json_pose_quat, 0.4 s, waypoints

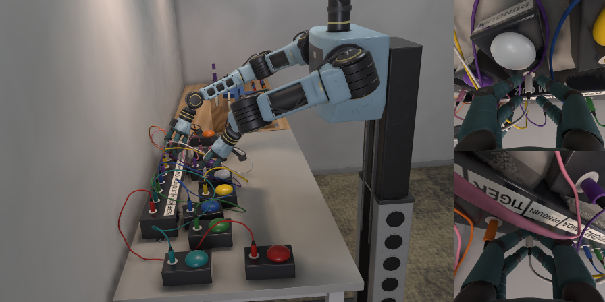R 620 -311 103, 48 30 -83, -51 86 1, 0, tips 19 -5 131, 19 6 132, -19 9 131, -19 -9 131. L 465 -167 90, 58 -21 -79, 33 94 0, 22, tips 19 19 131, 19 -19 131, -19 -19 131, -19 19 131. Base. Camera 355 1197 705, 3 -92 -38, -100 0 -8
{"right": {"position": [0.620, -0.311, 0.103], "rotation": [0.283, -0.251, 0.922, 0.084], "gripper": 0.000, "thumb": [0.019, -0.005, 0.131], "index": [0.019, 0.006, 0.132], "middle": [-0.019, 0.009, 0.131], "ring": [-0.019, -0.009, 0.131]}, "left": {"position": [0.465, -0.167, 0.090], "rotation": [0.319, 0.160, 0.932, -0.057], "gripper": 0.022, "thumb": [0.019, 0.019, 0.131], "index": [0.019, -0.019, 0.131], "middle": [-0.019, -0.019, 0.131], "ring": [-0.019, 0.019, 0.131]}, "base": [0.000, 0.000, 0.000]}

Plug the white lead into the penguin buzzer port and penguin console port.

{"right": {"position": [0.618, -0.312, 0.094], "rotation": [0.273, -0.251, 0.925, 0.082], "gripper": 0.001, "thumb": [0.019, 0.003, 0.129], "index": [0.019, -0.007, 0.126], "middle": [-0.019, -0.003, 0.127], "ring": [-0.019, 0.002, 0.127]}, "left": {"position": [0.482, -0.173, 0.090], "rotation": [0.350, 0.077, 0.933, -0.029], "thumb": [0.019, 0.018, 0.131], "index": [0.019, -0.018, 0.131], "middle": [-0.019, -0.018, 0.131], "ring": [-0.019, 0.020, 0.131]}}
